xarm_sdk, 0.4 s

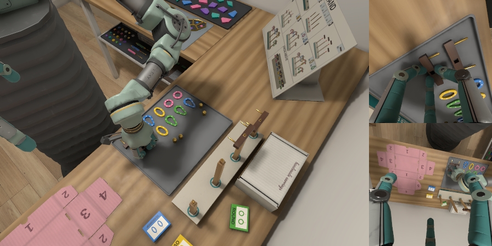R 452 23 436, 0 0 -100, 0 100 0, 142, tips 0 -82 147, 71 41 147, -71 41 147. L 395 206 21, 0 0 -100, -94 -33 0, 18, tips 0 18 147, 14 -9 147, -13 -9 147. Base. Camera 742 191 690, -46 23 -86, 50 87 -3
right.set_servo_cartesian([452.3, 22.6, 435.6, -179.9, -0.1, -180.0])
right.set_gripper_position(850)
right.move_thumb(0.0, -81.8, 146.7)
right.move_index(70.7, 40.8, 146.7)
right.move_middle(-70.7, 40.8, 146.7)
left.set_servo_cartesian([395.0, 205.7, 21.2, 179.8, 0.0, -70.5])
left.set_gripper_position(107)
left.move_thumb(0.0, 18.0, 147.1)
left.move_index(13.5, -9.3, 147.2)
left.move_middle(-13.4, -9.3, 147.0)
base.move(0.0, 0.0, 0.0)

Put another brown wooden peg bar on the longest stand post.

right.set_servo_cartesian([452.4, 22.6, 435.7, -179.9, -0.1, -180.0])
left.set_servo_cartesian([418.5, 220.8, 81.3, 179.3, -0.1, -71.0])
left.set_gripper_position(1)
left.move_thumb(0.0, 8.1, 142.7)
left.move_index(11.0, -2.7, 144.8)
left.move_middle(-11.1, -2.9, 144.9)
base.move(0.1, -0.1, 0.0)
